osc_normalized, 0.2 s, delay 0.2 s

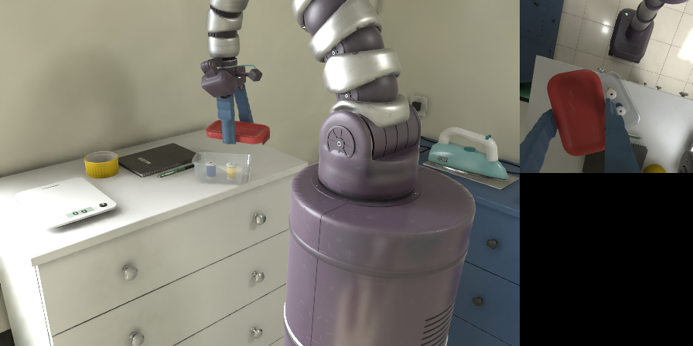R 560 -132 1061, -7 -3 -100, -43 90 0, 100. Camera -388 621 1486, 68 -62 -40, -67 -75 2

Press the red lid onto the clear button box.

[-0.063, 0.111, -0.065, -0.039, 0.010, 0.095, -0.55]
